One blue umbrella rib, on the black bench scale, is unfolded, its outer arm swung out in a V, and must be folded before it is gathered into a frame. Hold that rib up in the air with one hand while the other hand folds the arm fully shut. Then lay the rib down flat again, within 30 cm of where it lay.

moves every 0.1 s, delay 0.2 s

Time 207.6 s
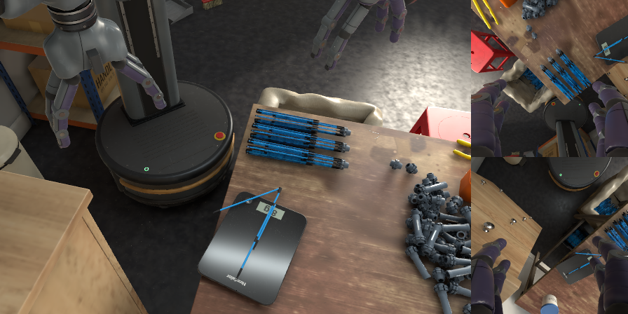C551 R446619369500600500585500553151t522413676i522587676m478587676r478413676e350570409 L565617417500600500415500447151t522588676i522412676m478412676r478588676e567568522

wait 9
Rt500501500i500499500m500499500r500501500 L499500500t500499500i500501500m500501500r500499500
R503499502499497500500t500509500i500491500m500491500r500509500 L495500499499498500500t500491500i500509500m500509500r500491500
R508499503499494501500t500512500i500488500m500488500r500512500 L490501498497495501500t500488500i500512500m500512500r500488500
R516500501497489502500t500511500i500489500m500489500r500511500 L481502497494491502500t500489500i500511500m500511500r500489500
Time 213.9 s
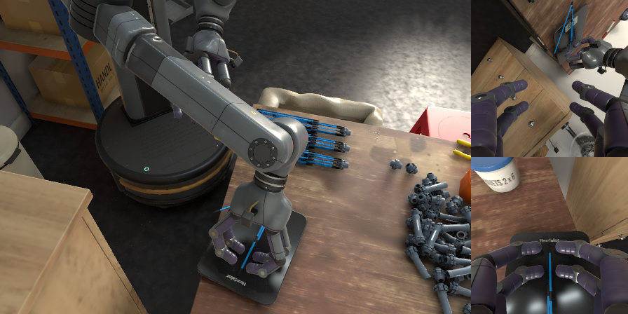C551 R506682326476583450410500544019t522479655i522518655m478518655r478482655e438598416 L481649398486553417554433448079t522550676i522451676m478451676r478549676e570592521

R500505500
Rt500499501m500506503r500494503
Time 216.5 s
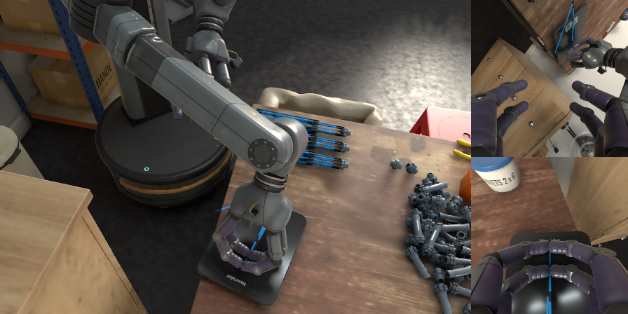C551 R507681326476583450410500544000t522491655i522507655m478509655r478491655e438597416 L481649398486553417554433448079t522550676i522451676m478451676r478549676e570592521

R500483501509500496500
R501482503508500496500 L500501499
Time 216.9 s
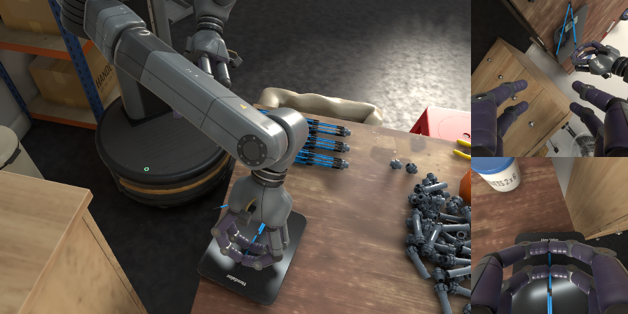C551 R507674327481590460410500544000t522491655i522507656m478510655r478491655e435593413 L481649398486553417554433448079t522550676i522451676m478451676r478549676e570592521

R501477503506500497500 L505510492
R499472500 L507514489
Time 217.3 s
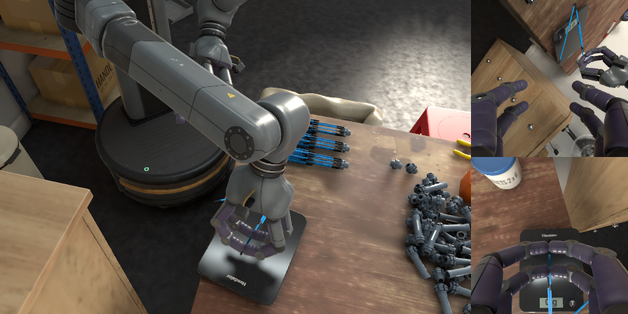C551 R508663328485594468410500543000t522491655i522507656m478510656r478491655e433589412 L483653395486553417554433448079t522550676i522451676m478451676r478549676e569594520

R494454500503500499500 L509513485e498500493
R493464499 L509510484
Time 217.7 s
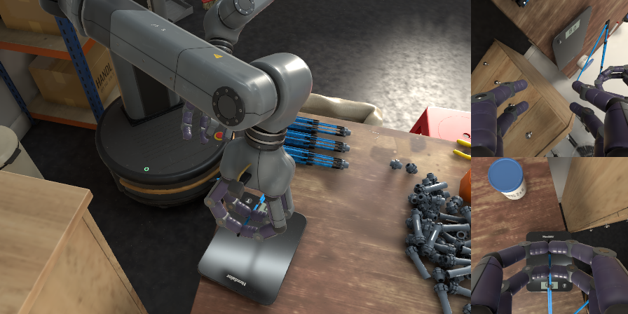C551 R505645328486595471410500543000t522491655i522507656m478510656r478491655e429580410 L487658388486553417554433448079t522550676i522451676m478451676r478549676e568595517

R498495501 L505501492
R499498500 L502500495
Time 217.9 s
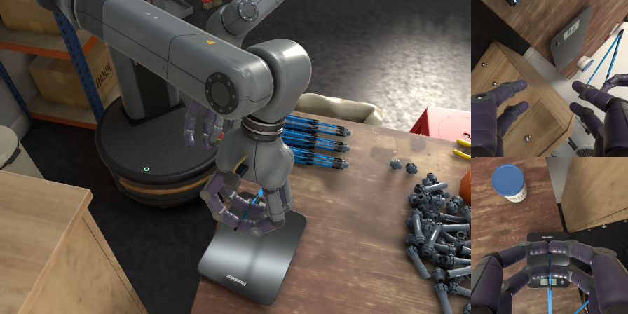C551 R505642328487595472410500543000t522491655i522507656m478510656r478491655e429579410 L489659385486553417554433448079t522550676i522451676m478451676r478549676e567596516

hold
R500500500
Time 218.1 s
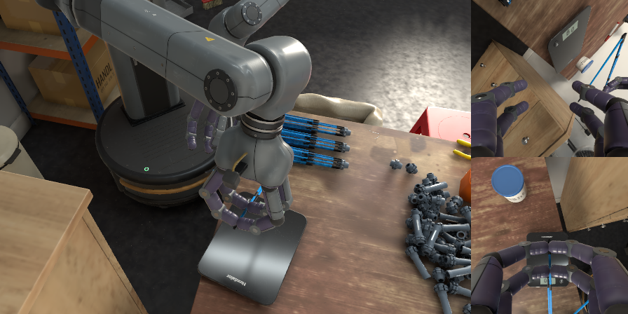C551 R505641328486595472410500543000t522491655i522507656m478510656r478491655e429579410 L490659384486553417554433448079t522550676i522451676m478451676r478549676e567596516

hold
hold
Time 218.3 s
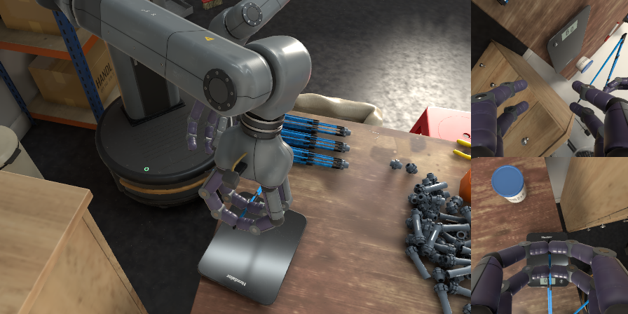C551 R505641328486595472410500543000t522491655i522507656m478510656r478491655e429579410 L489659384486553417554433448079t522550676i522451676m478451676r478549676e567596515

L502500495499500499500
L504501488499499497500
L507503481498499495500e494501487
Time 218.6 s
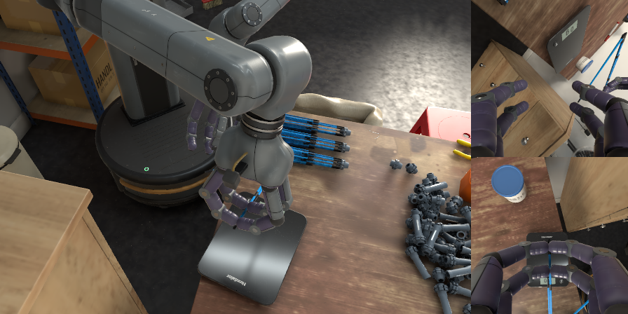C551 R505641328486595472410500543000t522491655i522507656m478510656r478491655e429579410 L489659384486553417554433448079t522550676i522451676m478451676r478549676e567596515

L509503478497498495500e493500485
L507501482e494500488
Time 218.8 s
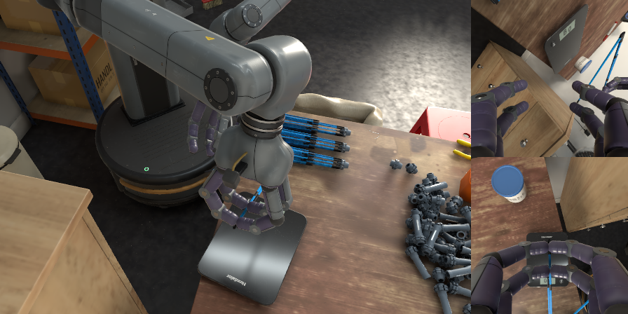C551 R505641328486595472410500543000t522491655i522507656m478510656r478491655e429579410 L491660380488553416552431450079t522550676i522451676m478451676r478549676e566596512

L505498487499499499500
L504495487500495501500
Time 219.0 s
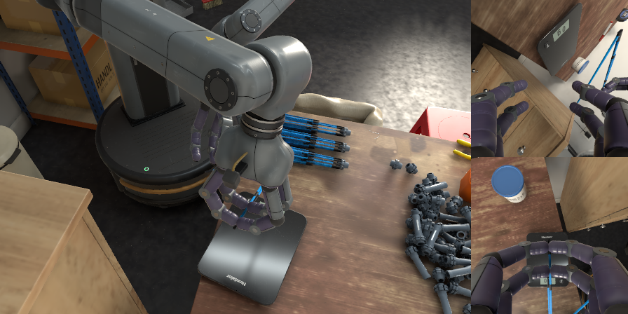C551 R505641328486595472410500543000t522491655i522507656m478510656r478491655e429579410 L493660375491551415550428452079t522550676i522451676m478451676r478549676e565596509

L502495486501490503500
L501495485501488503500
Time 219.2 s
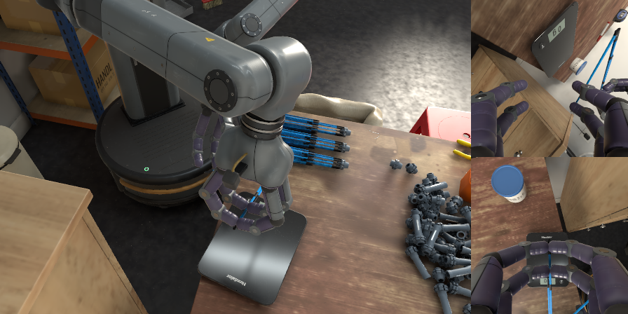C551 R505641328486595472410500543000t522491655i522507656m478510656r478491655e429579410 L494660373492551414551428453079t522550676i522451676m478451676r478549676e564596508

L502495485500488503500
L502495486500488504500
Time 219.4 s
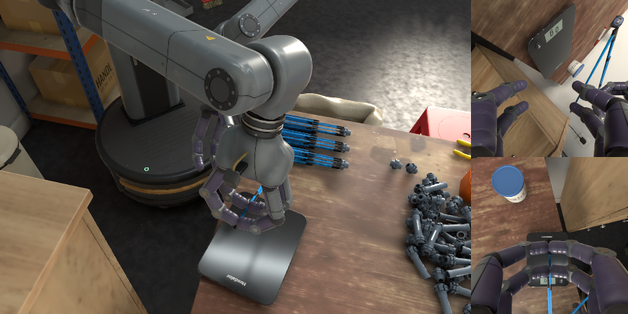C551 R505641328486595472410500543000t522491655i522507656m478510656r478491655e429579410 L495659369498552414557430456079t522550676i522451676m478451676r478549676e561598504

L504496486500488504500
L505495486500488503500e488501483
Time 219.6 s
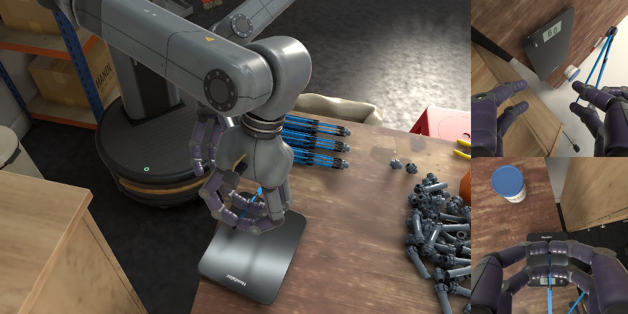C551 R505641328486595472410500543000t522491655i522507656m478510656r478491655e429579410 L495658366504552415562432461079t522550676i522451676m478451676r478549676e559600501

L505496486501488503500
L506495486501488503500
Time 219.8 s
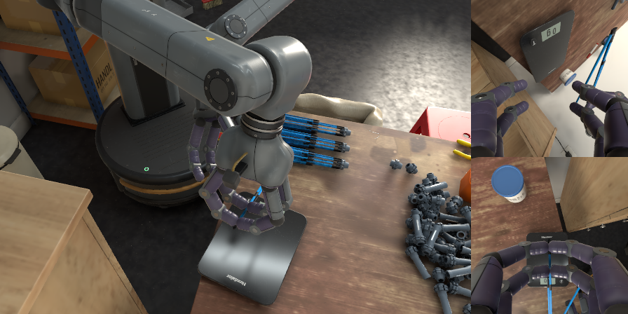C551 R505641328486595472410500543000t522491655i522507656m478510656r478491655e429579410 L497657363510552415567434467079t522550676i522451676m478451676r478549676e557600497

L506496488501488503500
L506497491500491502500
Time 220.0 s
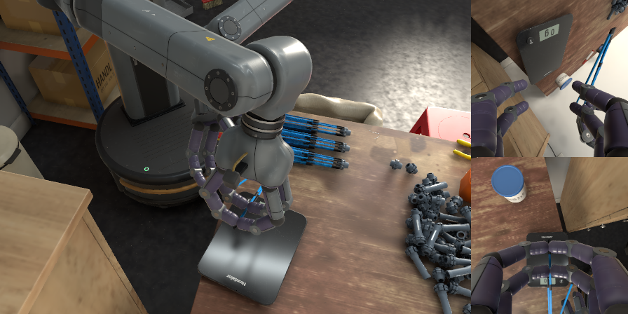C551 R505641328486595472410500543000t522491655i522507656m478510656r478491655e429579410 L498656360516553417572436473079t522550676i522451676m478451676r478549676e554601494

L505498493500493502500
L504498495500495501500
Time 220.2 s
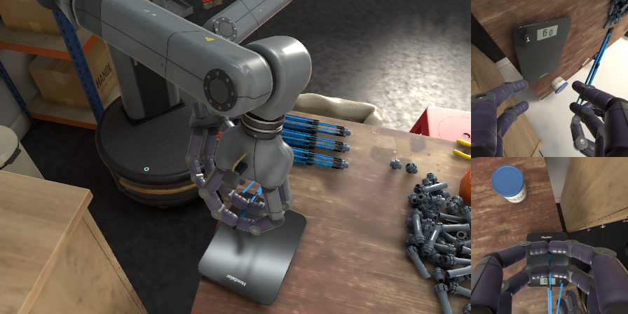C551 R505641328486595472410500543000t522491655i522507656m478510656r478491655e429579410 L499655358521554419575437477079t522550676i522451676m478451676r478549676e553601492

L503499497500497501500
hold
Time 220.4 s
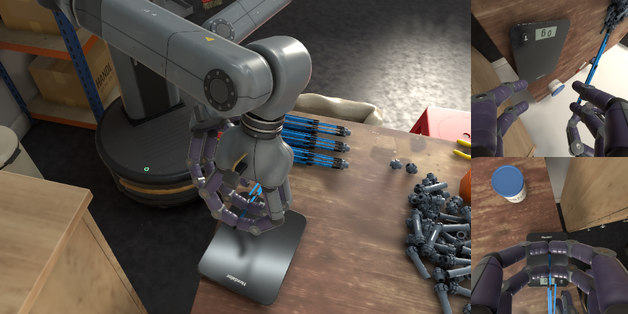C551 R505641328486595472410500543000t522491655i522507656m478510656r478491655e429579410 L501655356525555420577438482079t522550676i522451676m478451676r478549676e551602491

hold
hold
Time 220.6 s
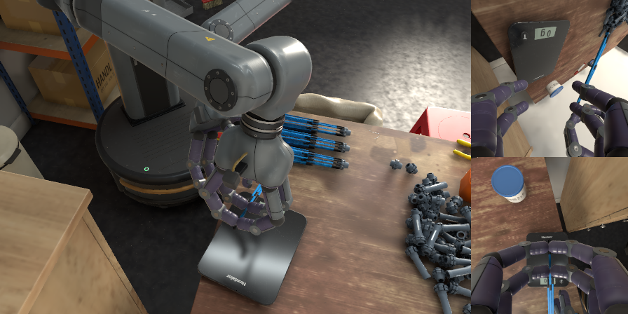C551 R505641328486595472410500543000t522491655i522507656m478510656r478491655e429579410 L502655356526555421578439484079t522549676i522451676m478451676r478549676e550602490

L496500502
L491499505
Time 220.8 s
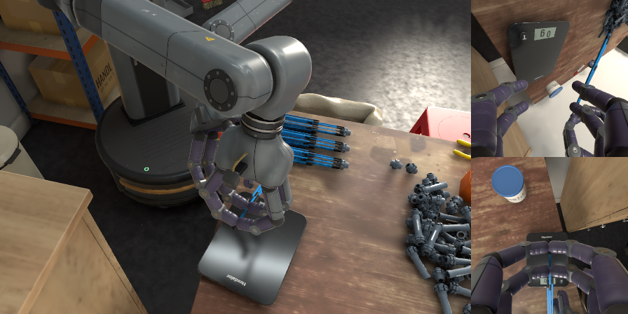C551 R505641328486595472410500543000t522491655i522507656m478510656r478491655e429579410 L502655356526555421578439484079t522549676i522451676m478451676r478549676e550602490

L483498511
R500501500 L477495516e498496497
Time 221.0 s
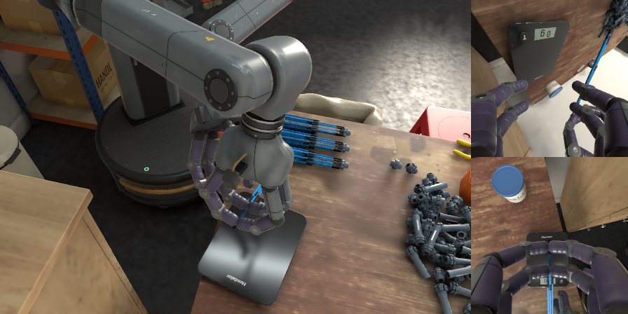C551 R505641328486595472410500543000t522491655i522507656m478510656r478491655e429579410 L500655356526555421578439483079t522549676i522451676m478451676r478549676e550602490

R502506501 L477492520
R504513501499500500500 L480488522
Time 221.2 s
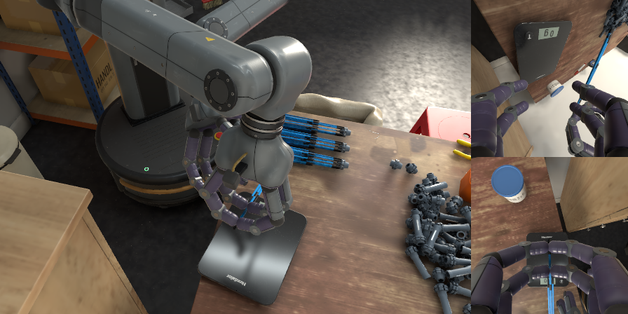C551 R505641328486595472410500543000t522491655i522507656m478510656r478491655e429579410 L496654359526555421578439483079t522549676i522451676m478451676r478549676e550601489

R506526501498500500500 L483486523
R507538501498500501500 L486484523
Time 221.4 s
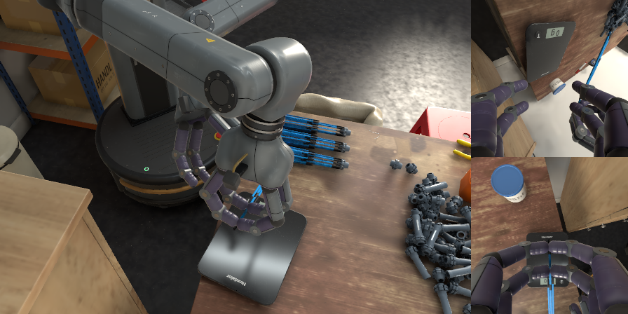C551 R505643328486595472410500543000t522491655i522507656m478510656r478491655e430580411 L491652364526555420578439484079t522549676i522451676m478451676r478549676e550601490

R505544501498500501500 L488483523
R503543500498500501500 L490482523e505490504
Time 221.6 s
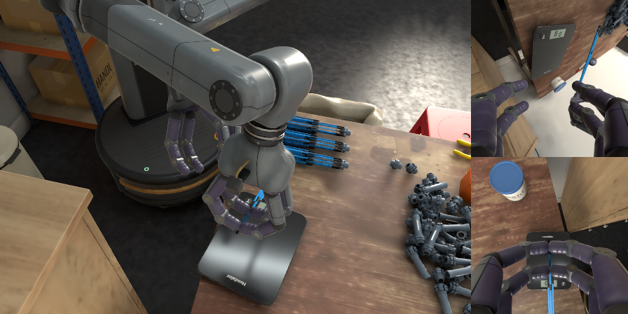C551 R507650328486595471410500543000t522491655i522507656m478510656r478491655e432584412 L488649369526555420578439484079t522549676i522451676m478451676r478549676e551600490

R501534500498500501500 L492484520
R501525500497500500500 L494487516
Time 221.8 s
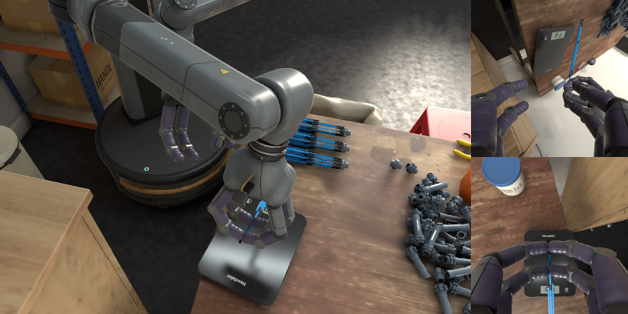C551 R507660328485594470410499543000t522491655i522507656m478510656r478491655e434589413 L485645374526555420578439483079t522549676i522451676m478451676r478549676e552598491

R500520498495500501500 L496491510
R498518497493500503500 L498494506
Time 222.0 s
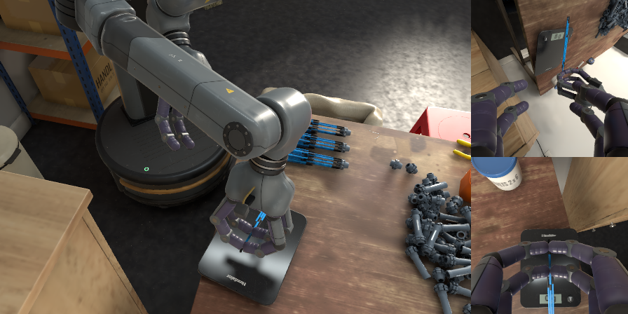C551 R508666328484593468410499544000t522491655i522507656m478510656r478491655e434591413 L484642378526555420578439484079t522549676i522451676m478451676r478549676e553596492

R499516497493500504500
R499516497493500504500
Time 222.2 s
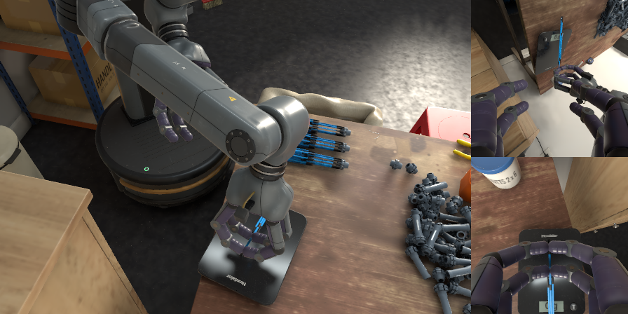C551 R507671328483592464410500544000t522491655i522507656m478510656r478491655e435593413 L483640380526555420578439483079t522549676i522451676m478451676r478549676e554596492

R499516498493500503500
R499515498494500502500
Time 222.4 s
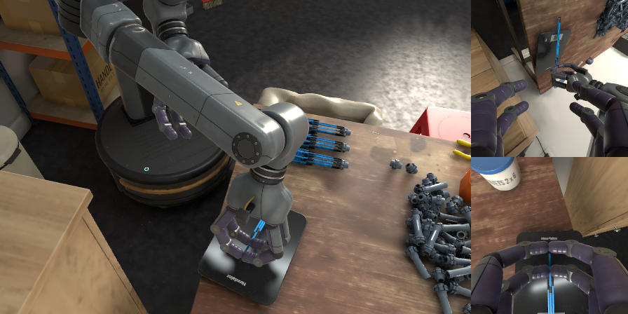C551 R507674327480589460410500544000t522491655i522507656m478510656r478491655e436595414 L483640380526555421578439484079t522549676i522451676m478451676r478549676e554596492

R499513499495500502500
R500511500495500502500
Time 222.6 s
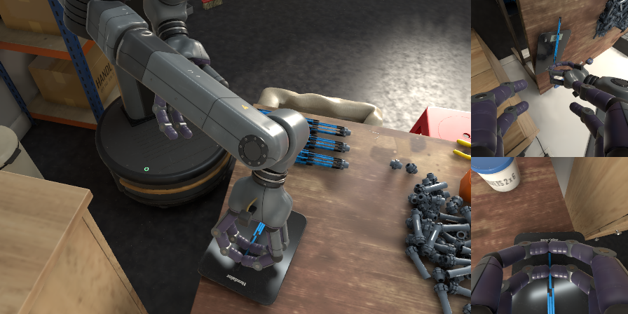C551 R507678326478587455410500544000t522491655i522507656m478510656r478491655e437596415 L483640380526555421578439484079t522549676i522451676m478451676r478549676e554596492

R501510501496499502500t500500499
R500508500
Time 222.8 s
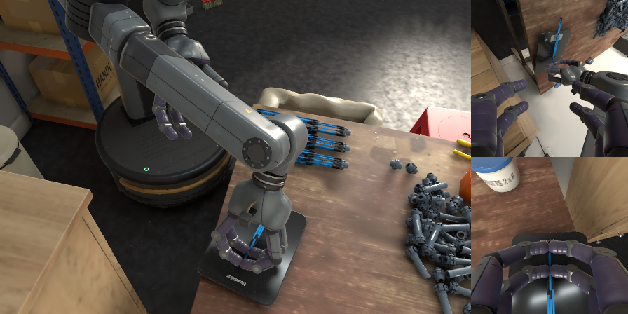C551 R506680326477585453410500544000t522491655i522507656m478510656r478491655e437597415 L483640380526555421578439483079t522549676i522451676m478451676r478549676e554596492

R499504500
Rt500501500
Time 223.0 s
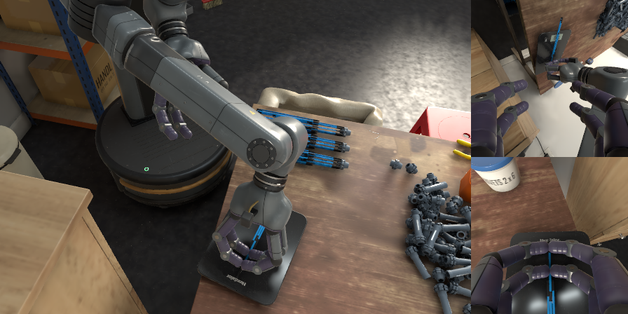C551 R507682326476583450410500543000t522491655i522507656m478510656r478491655e438598416 L483640380526555421578439484079t522549676i522451676m478451676r478549676e554596492

hold
hold
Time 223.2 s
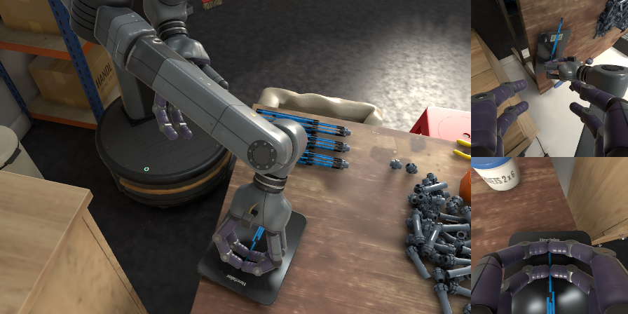C551 R506683326476583450410500543000t522490655i522507656m478509655r478491655e438598416 L483640380526555421578439484079t522549676i522451676m478451676r478549676e554596492

Ri500499499m500499499r500501499
Rt500497500i500504500m500503500r500497500
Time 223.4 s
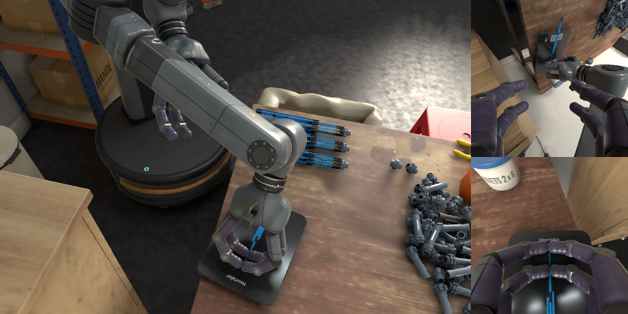C551 R506683326476583450410500543000t522490655i522507656m478509655r478491655e438598416 L483640380526555421578439484079t522549676i522451676m478451676r478549676e554596492

Rt500493500i500509500m500507500r500493500
Rt500492501i500510500m500508501r500492501
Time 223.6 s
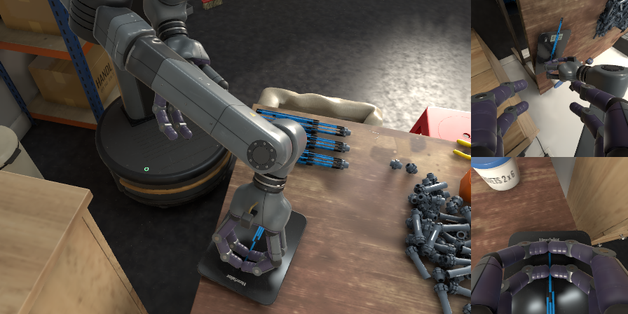C551 R506683326476583450410500543000t522490656i522507656m478510655r478491655e438598416 L483640380526555421578439484079t522549676i522451676m478451676r478549676e554596492

Rt500495500m500508501r500492501
Rt500498500m500506501r500494501
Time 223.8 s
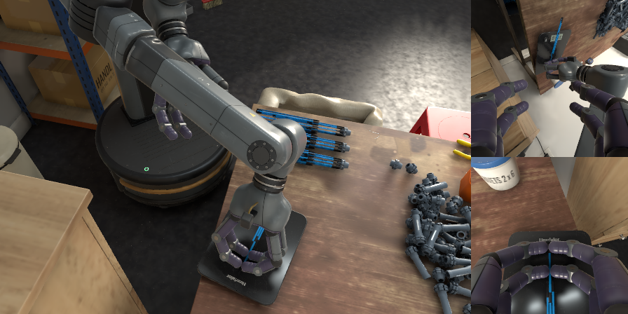C551 R506683326476583450410500543007t522486656i522512655m478513655r478488655e438598416 L483640380526555421578439484079t522549676i522451676m478451676r478549676e554596492

Rr500495501
Rm500503501
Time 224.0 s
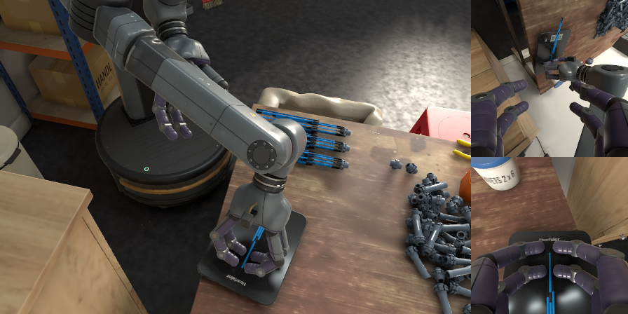C551 R507683326476583450410500543014t522483656i522516655m478516655r478484655e438598416 L483640380526555421578439484079t522549676i522451676m478451676r478549676e554596492

R500498499t500497500i500503500m500505501r500494501
R500493499m500505501
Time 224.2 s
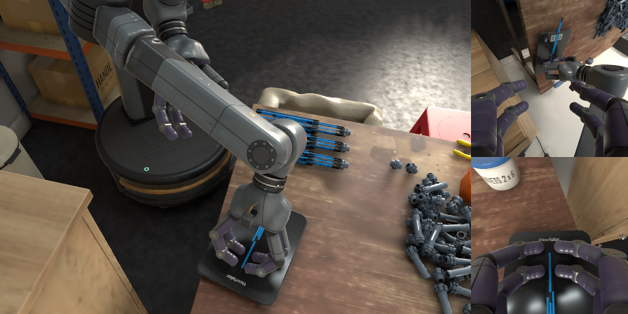C551 R506683326476583450410500543016t522482656i522517656m478519655r478481655e438598416 L483640380526555421578439484079t522549676i522451676m478451676r478549676e554596492

R500483500t500492500i500509500m500508500r500492500
R498471501t500485502i500516503m500513502r500487502
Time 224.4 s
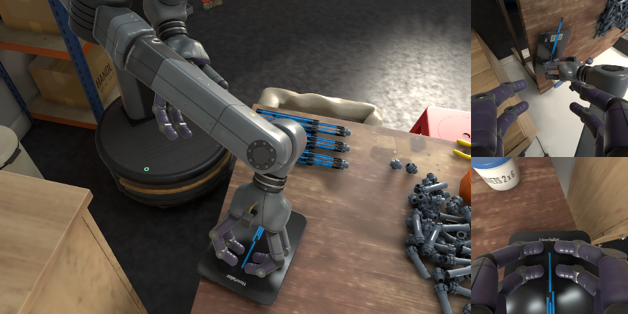C551 R506682326476583450410500543018t522481656i522518656m478521656r478478656e438598416 L483640380526555421578439484079t522549676i522451676m478451676r478549676e554596492

R497464501t500485504i500516506m500513505r500487505
R495462501500501500500t500490504m500510505
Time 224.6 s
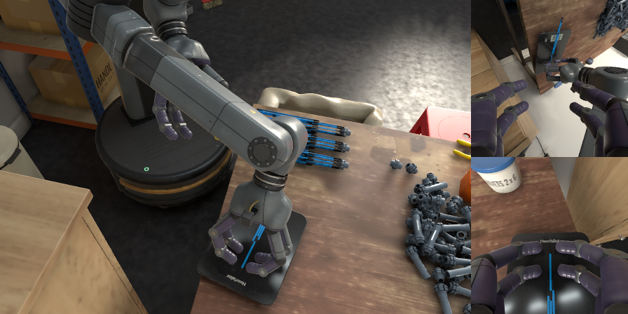C551 R506678326476583450410500543027t522477656i522523656m478525656r478474656e435594414 L483640380526555421578439483079t522549676i522451676m478451676r478549676e554596492

R493463502
R491464502i500502501
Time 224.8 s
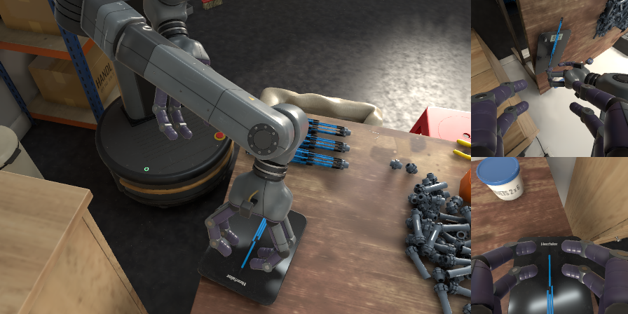C551 R506670326476583450410500543049t522466659i522534660m478534659r478465659e432588411 L483640380526555421578439484079t522549676i522451676m478451676r478549676e554596492

R490468502
R489474502
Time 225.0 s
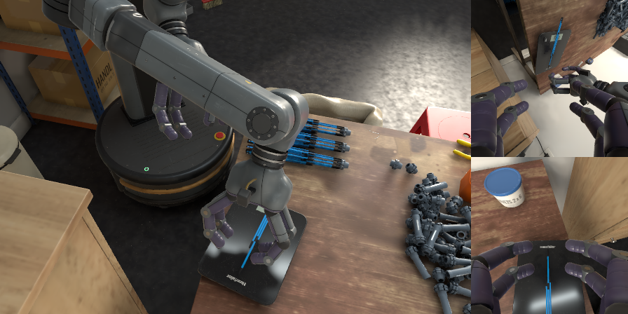C551 R504662326476583449410501543053t522464660i522536661m478537661r478463661e428583409 L483640380526555421578439483079t522549676i522451676m478451676r478549676e554596492

R491482501
R493489501t500499502r500500501
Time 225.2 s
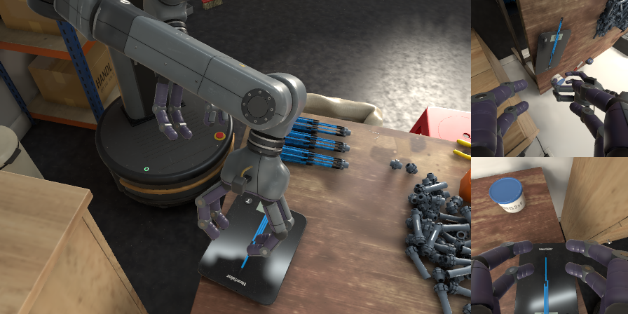C551 R502655327476583449410501544053t522464660i522537662m478537661r478463661e424579408 L483640380526555421578439483079t522549676i522451676m478451676r478549676e554596492

R496495500
hold
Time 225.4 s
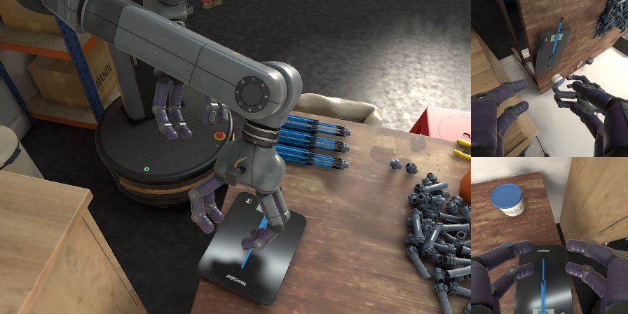C551 R500652327476583450410501544053t522464660i522537662m478537661r478463661e422577407 L483640380526555421578439483079t522549676i522451676m478451676r478549676e554596492

hold
hold
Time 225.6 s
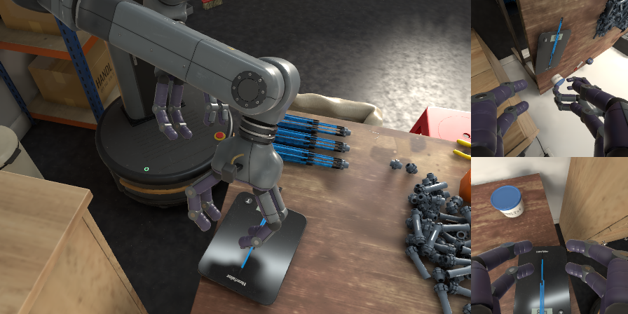C551 R499651327476583450410500544054t522463662i522537662m478537661r478463662e422577407 L483640380526555421578439483079t522549676i522451676m478451676r478549676e554596492

hold
R500499501
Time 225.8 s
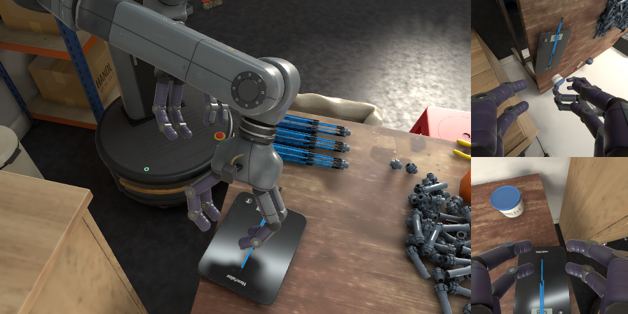C551 R499651327476583450410500544054t522463662i522537662m478537661r478463662e422577407 L483640380526555421578439484079t522549676i522451676m478451676r478549676e554596492

hold
hold
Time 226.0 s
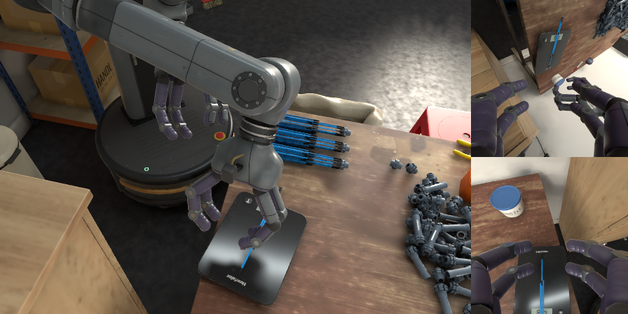C551 R499651327476583450410500544054t522463662i522537662m478537661r478463662e422577407 L483640380526555421578439484079t522549676i522451676m478451676r478549676e554596492

hold
hold
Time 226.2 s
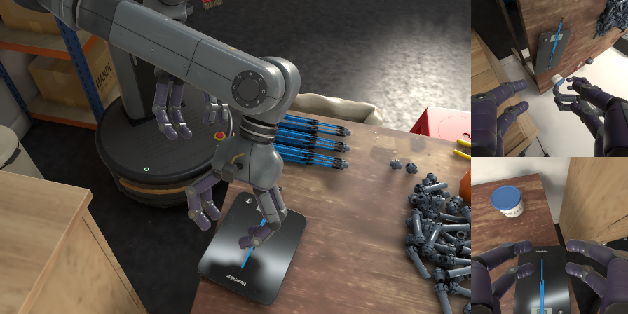C551 R499651327476583450410500544054t522463662i522537662m478537661r478463662e422577407 L483640380526555421578439484079t522549676i522451676m478451676r478549676e554596492

hold
R500500500
